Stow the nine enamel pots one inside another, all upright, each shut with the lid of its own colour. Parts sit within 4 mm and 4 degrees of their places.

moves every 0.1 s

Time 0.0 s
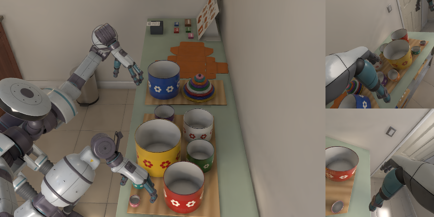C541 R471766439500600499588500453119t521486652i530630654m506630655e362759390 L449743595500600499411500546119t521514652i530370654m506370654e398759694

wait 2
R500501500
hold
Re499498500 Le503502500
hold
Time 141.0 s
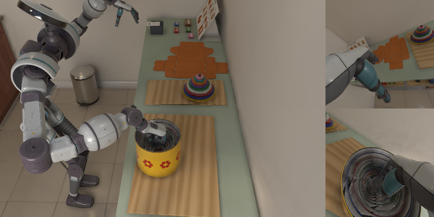C541 R488805535500600504600500500012t522538653i523585654m509556578e369745465 L434748766500600500406500467119t521514652i530370654m506370654e337773798

R500505500
R499511500499500499500
R499515500
R500516500
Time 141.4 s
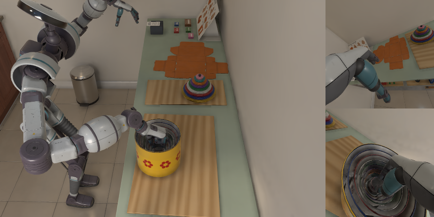C541 R488809535501600503600499500012t522538653i523585654m509556578e368746465 L434748766500600500406500467119t521514652i530370654m506370654e337773798

R500517501
R500517502
R500513501
R500510501
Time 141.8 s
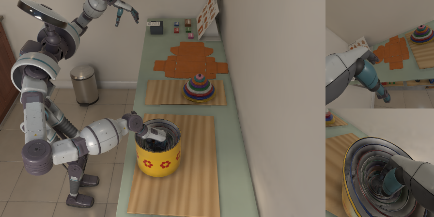C541 R488815536501600503600499500012t522538653i523585654m509556578e369748465 L434748766500600500406500467119t521514652i530370654m506370654e337773798

R500505500
hold
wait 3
R501499499t500504499m500500501
R503499499t500500499i500497500m500499506
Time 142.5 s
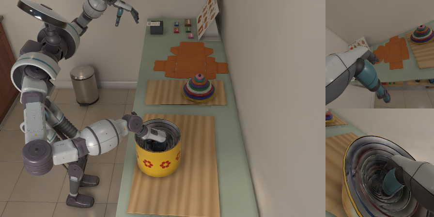C541 R488817536501600503600499500012t522538653i523585654m509556578e369748466 L434748766500600500406500467119t521514652i530370654m506370654e337773798

R503498500t500495500i500499500m500498510
Rt500493500i500501500m500500508
R500497500t500493501m500501506
R500496500t500496501m500502504
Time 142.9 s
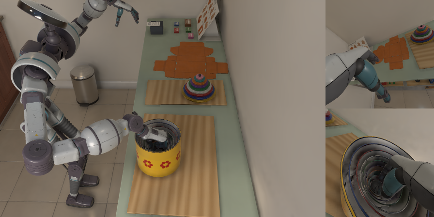C541 R489816536501600503600499500016t521533653i523584654m509554588e370748466 L434748766500600500406500467119t521514652i530370654m506370654e337773798

R500492500m500500503
R500486500m500500502
R500475500m500500502
R500466500m500500502e501488499
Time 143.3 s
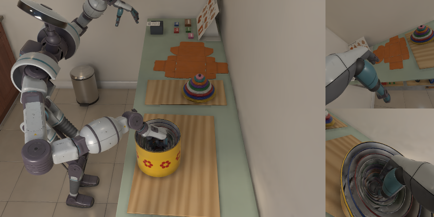C541 R489810536501600503600499500020t521530654i523586654m509555591e369747465 L434748766500600500406500467119t521514652i530370654m506370654e337773798

R500461500e500486498
R500460500m500499501
R500465501i500499500
R500474500
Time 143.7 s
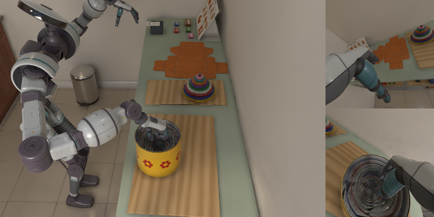C541 R489794536501600503600499500019t521530654i523586654m509554593e369742465 L434748766500600500406500467119t521514652i530370654m506370654e337773798

R501486500
R501495500
hold
hold
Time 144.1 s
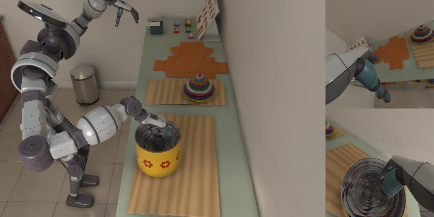C541 R489790536501600503600499500019t521530654i523585654m509554593e370742465 L434748766500600500406500467119t521514652i530370654m506370654e337773798

hold
R500508500t500505500i500498501
R500517500t500507500i500497501
R500529501499500500500i500496500
R501535501t500506500i500493500
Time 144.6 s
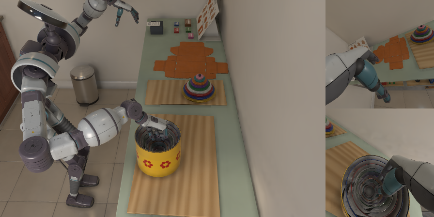C541 R489795536501600503600499500013t521535654i523583655m509554593e370743465 L434748766500600500406500467119t521514652i530370654m506370654e337773798

R501540501499500500500t500505500i501493500
R501540501499500500500t500505500i501494500e503509502
R500537501t500505500i501493500e505507503
R500531500499500500500t500505500i501494500
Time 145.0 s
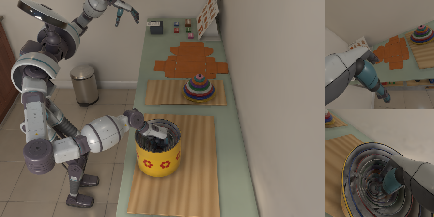C541 R490813536500600501600500500002t522542654i524575655m509554593e371747466 L434748766500600500406500467119t521514652i530370654m506370654e337773798

R500524500t500506500i501494500
R500518500t500506500i501493500
R500509500t500506500i501494500
Rt500505498i500495498
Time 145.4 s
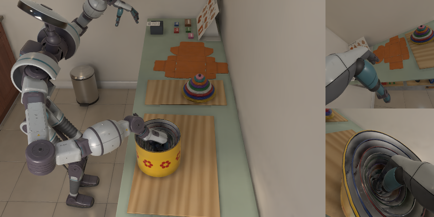C541 R490820536500600500600500500000t522548654i525567656m509554593e372750466 L434748766500600500406500467119t521514652i530370654m506370654e337773798

Rt501514495i502485495m500500497
Rt501517494i502483494m500499496
Rt501511497i502489497
Rt500503499i501497499m500500496
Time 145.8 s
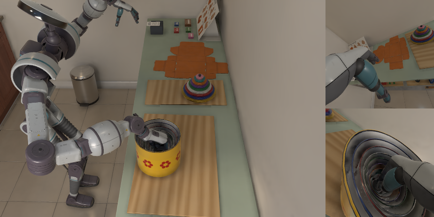C541 R490820536500600501600500500000t521551653i525565655m509553589e372750466 L434748766500600500406500467119t521514652i530370654m506370654e337773798

Rt500502499i500498499m500500496
Rt500501499i500501500m500501497
Rt500502499m500501501
Rm500501504
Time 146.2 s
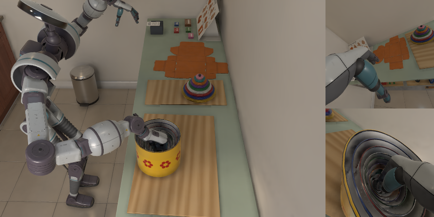C541 R490820536500600501600500500000t521547654i525563655m509554586e372750466 L434748766500600500406500467119t521514652i530370654m506370654e337773798

Rt500504499i500502500m500500505
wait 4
Rt500503499
hold
hold
R499500502
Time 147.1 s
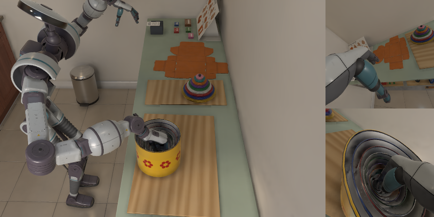C541 R490820536500600501600500500000t521547653i526563655m509554591e372750466 L434748766500600500406500467119t521514652i530370654m506370654e337773798

R499500504
R498501506499500500500
R498501505
R499500503
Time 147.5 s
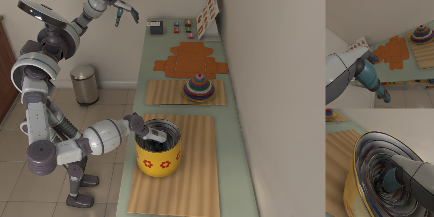C541 R489821538500600500600500500000t521547653i526563655m509554591e372750467 L434748766500600500406500467119t521514652i530370654m506370654e337773798

R500499500t501506498i501500500
R501497497t501510497i501496498m500500499
R501494494t501514496i501492497m500500497
R501485494t502517495i502489496m500500496
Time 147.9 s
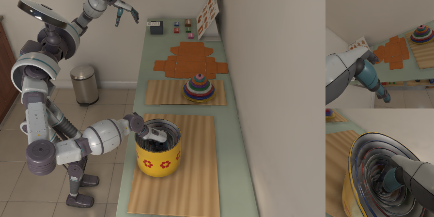C541 R489819537500600500600500500000t521548653i526562654m509554589e372750467 L434748766500600500406500467119t521514652i530370654m506370654e337773798

R501476496m500500496
R501465499t501512497i500495498
R500460500t501507498i499499499m500500499
R500460500t500503499i498502500m500500502
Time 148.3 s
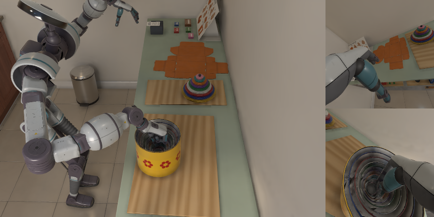C541 R489805536500600500600500500000t520548654i526562654m509554586e371746466 L434748766500600500406500467119t521514652i530370654m506370654e337773798

R500464500t500502499i499504501m500500504e501488499
R500472500m500500505
R500480500t501504499i500502501
R500491500i500502500
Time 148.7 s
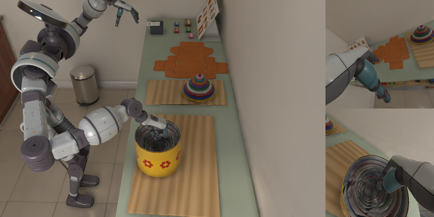C541 R489794536500600500600500500000t520548653i526565655m509554591e371743465 L434748766500600500406500467119t521514652i530370654m506370654e337773798

Rt501504499i501500500
Rt501505499i501497499m500500498
Rm500500497
Rm500500496
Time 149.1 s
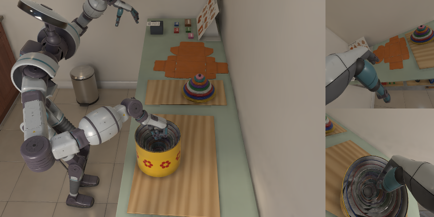C541 R489794536500600500600500500000t521550653i526566655m509554589e371742465 L434748766500600500406500467119t521514652i530370654m506370654e337773798

Rm500500497
Ri500497499m500500497
hold
R500501500
R500506500498500500500
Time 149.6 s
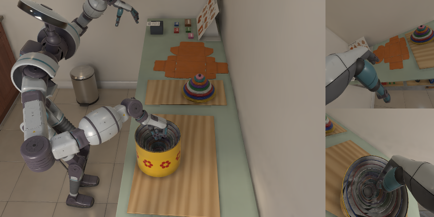C541 R489794536500600500600500500000t521550653i526566655m509554586e371743465 L434748766500600500406500467119t521514652i530370654m506370654e337773798

R500514501495500500500
R500524502491500500500
R500531503488500500500t500503499
R500536503486500500500
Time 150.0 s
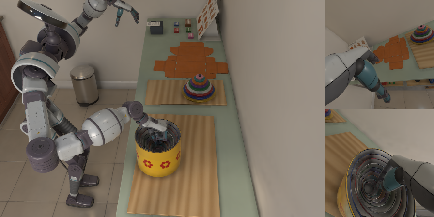C541 R489804536500599486600500500000t520550653i526566655m509554585e375746467 L434748766500600500406500467119t521514652i530370654m506370654e337773798

R500537503486500500500e518512508
R500534502489500500500
R500528501493500500500t501502498
R499522501
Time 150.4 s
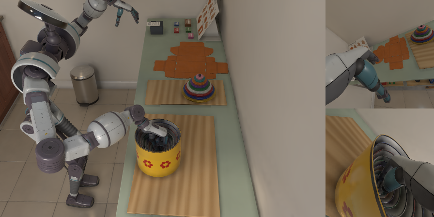C541 R489817536500596473600500500000t520550653i526566655m509554585e380751470 L434748766500600500406500467119t521514652i530370654m506370654e337773798

R499517500t501502499
R500509500i500498499
hold
hold
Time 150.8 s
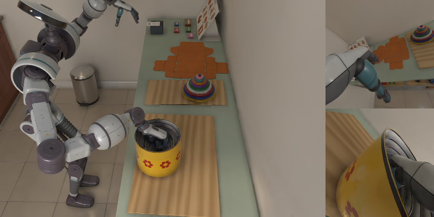C541 R489821536500596473600500500000t520550652i526566655m509554585e381752470 L434748766500600500406500467119t521514652i530370654m506370654e337773798

R500500500
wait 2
R501500498
R501500497499500500500
R502499496
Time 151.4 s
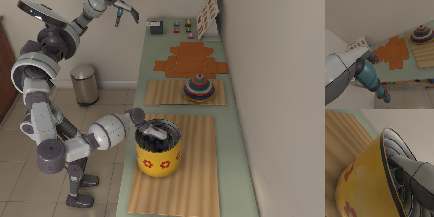C541 R489821536500596473600500500000t520550652i526566655m509554585e381752470 L434748766500600500406500467119t521514652i530370654m506370654e337773798

R502499496
R502499496
R501500496
hold
